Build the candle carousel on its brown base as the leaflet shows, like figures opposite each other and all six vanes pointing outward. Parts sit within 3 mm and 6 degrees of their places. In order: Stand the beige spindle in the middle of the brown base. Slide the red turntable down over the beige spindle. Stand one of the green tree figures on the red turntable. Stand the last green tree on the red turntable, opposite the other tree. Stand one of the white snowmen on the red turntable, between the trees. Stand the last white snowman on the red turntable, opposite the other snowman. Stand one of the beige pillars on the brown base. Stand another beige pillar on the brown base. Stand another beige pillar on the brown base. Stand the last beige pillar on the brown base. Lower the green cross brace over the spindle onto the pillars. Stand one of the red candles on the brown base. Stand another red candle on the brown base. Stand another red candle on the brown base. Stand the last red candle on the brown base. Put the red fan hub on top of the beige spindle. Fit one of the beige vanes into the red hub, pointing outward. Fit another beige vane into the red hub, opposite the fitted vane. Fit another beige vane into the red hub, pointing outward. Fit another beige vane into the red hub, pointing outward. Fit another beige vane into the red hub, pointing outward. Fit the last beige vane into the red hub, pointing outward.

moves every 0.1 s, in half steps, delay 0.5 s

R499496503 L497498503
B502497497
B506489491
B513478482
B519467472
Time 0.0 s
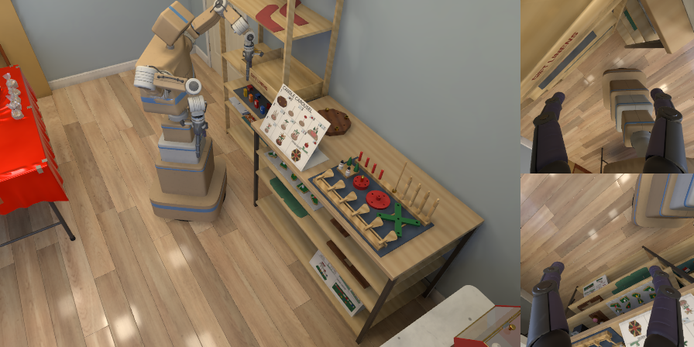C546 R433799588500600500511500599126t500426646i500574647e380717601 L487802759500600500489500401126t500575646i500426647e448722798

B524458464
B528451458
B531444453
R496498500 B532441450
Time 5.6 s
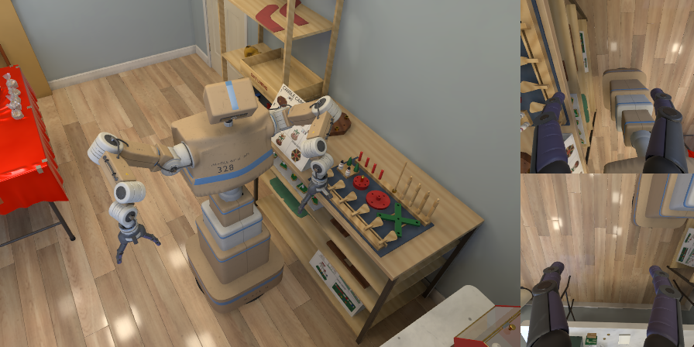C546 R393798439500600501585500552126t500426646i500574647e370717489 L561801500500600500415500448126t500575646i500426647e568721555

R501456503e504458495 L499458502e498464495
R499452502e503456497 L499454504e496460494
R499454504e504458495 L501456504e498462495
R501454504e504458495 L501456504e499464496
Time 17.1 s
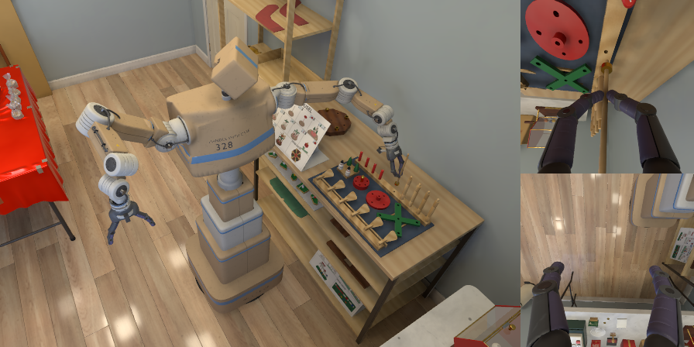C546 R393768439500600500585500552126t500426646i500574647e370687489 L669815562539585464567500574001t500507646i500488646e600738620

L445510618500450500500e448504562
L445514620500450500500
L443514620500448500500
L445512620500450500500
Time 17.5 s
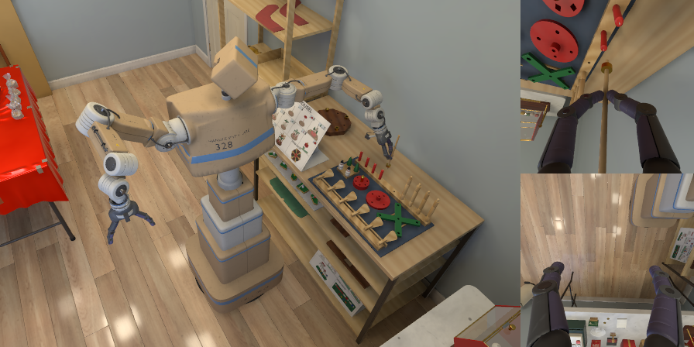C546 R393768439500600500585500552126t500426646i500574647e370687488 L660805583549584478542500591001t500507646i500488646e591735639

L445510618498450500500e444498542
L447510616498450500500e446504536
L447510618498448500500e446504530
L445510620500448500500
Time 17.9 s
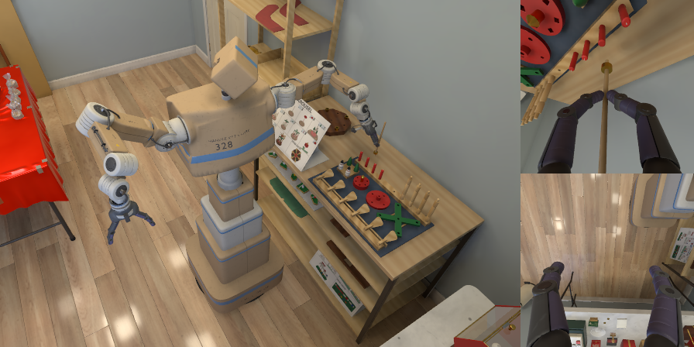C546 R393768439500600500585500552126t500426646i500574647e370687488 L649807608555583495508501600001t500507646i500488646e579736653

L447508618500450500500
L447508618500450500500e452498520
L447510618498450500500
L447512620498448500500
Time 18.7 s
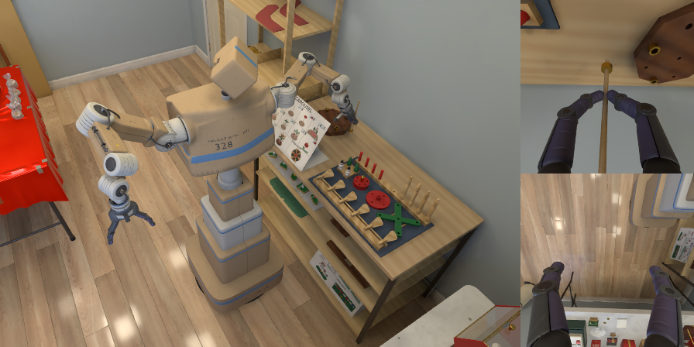C546 R393768439500600500585500552126t500426646i500574647e370686488 L628812657546583531441503580001t500507646i500488646e557735668

L471520566500472500500
L482512544500482500500
L490506522500490500500
L494502508
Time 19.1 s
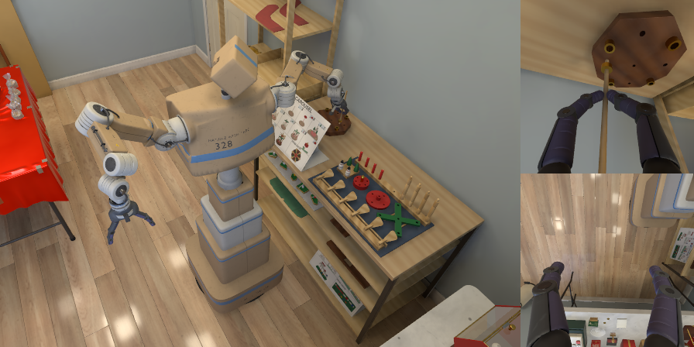C546 R393768439500600500585500552126t500426646i500574647e370686488 L617815681532584543416504554001t500507646i500488646e548736670

L496500504
hold
hold
hold
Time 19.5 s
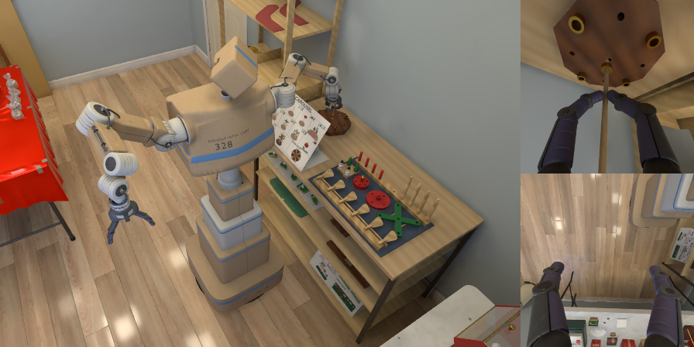C546 R393768439500600500585500552126t500426646i500574647e371686488 L610820696523584549407505535001t500507646i500489646e546739671

hold
hold
Li500525487
hold
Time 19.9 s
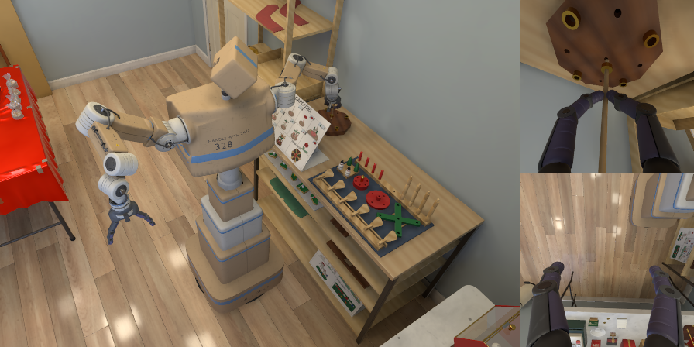C546 R393768439500600500585500552126t500426646i500574647e371686488 L610820698522584549406505534001t500507646i500489646e546739671

hold
hold
L500498500
hold
L502498500
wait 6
L498500500
L500504502
L500506504
L502506506
L502506506
L502506506
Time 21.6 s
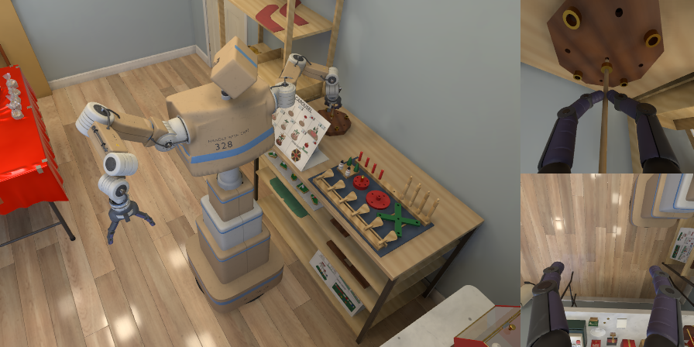C546 R393768439500600500585500552126t500426646i500574647e371686488 L610820698522584549406505534001t500507646i500489646e546739671

L500506504
L500508502
L498508500
L498508500500498498500e504494500
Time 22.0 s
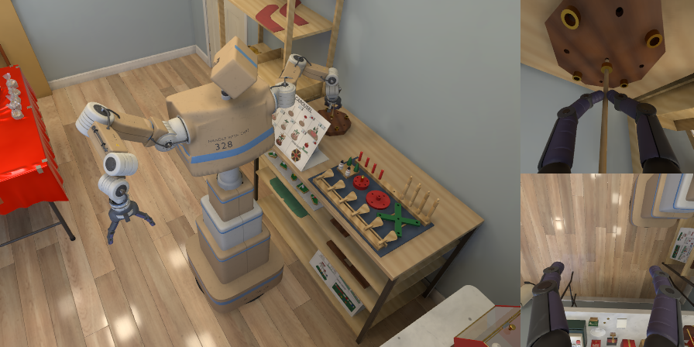C546 R393768439500600500585500552126t500426646i500574647e371686488 L610822698522584549406505534001t500507646i500489646e546740671

L498508500e506490500
L500508500500500500500e512488498
L500508500
L498508500
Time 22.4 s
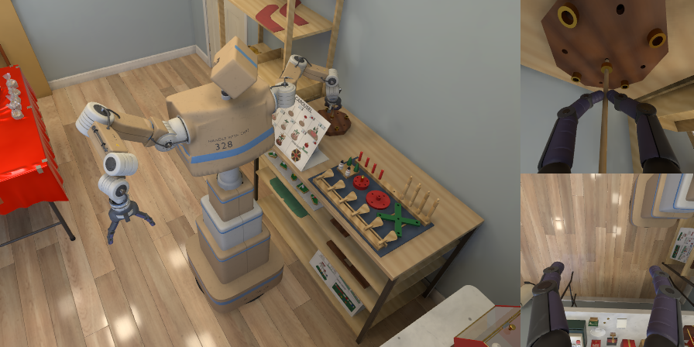C546 R393768439500600500585500552126t500426646i500574647e371686488 L611824699522584549406505534001t500507646i500489646e547741670

L498508500
L498508500
L500506500
hold
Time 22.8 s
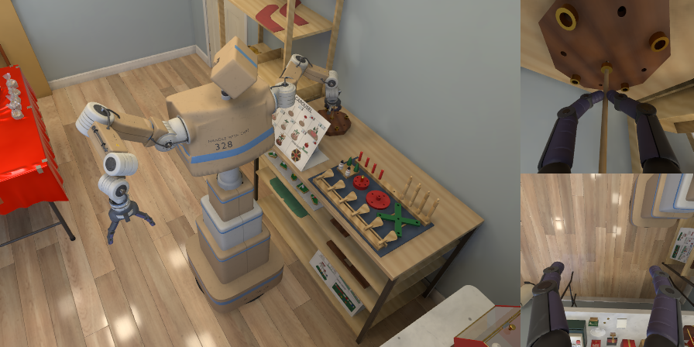C546 R393768439500600500585500552126t500426646i500574647e371687488 L611826699522584549406505533001t500507646i500489646e548740670

hold
hold
L498498500t500493497i500513495
Lt500499500i500501500
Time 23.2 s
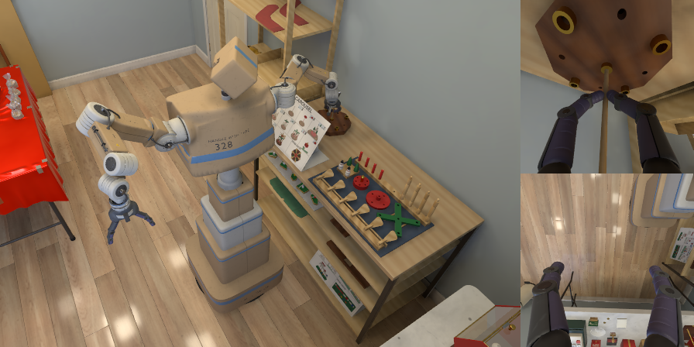C546 R393768439500600500585500552126t500426646i500574647e371687488 L611828699522584549406505533001t500507646i500489646e549741670

Lt500502500i500498500
Lt500504500i500496500
Lt500513499i500490499
Lt500520499i500483499
Lt500515500i500489500
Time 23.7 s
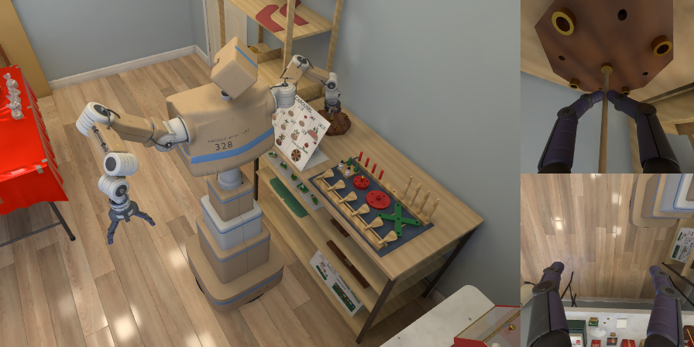C546 R393768439500600500585500552126t500426646i500574647e371687488 L611829699522584549406505533002t500507646i500489646e549741670

hold
hold
hold
L498494498
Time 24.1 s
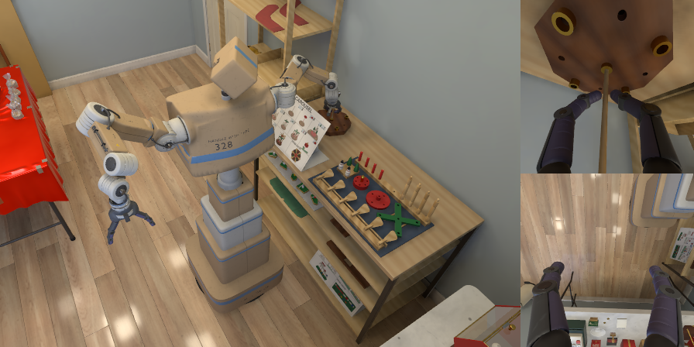C546 R393768439500600500585500552126t500426646i500574647e371687488 L611829699522584549406505533017t500516646i500482646e549741670

L496490496
L494484492
L494474486
L496466478500504500500
L504462468500510500500
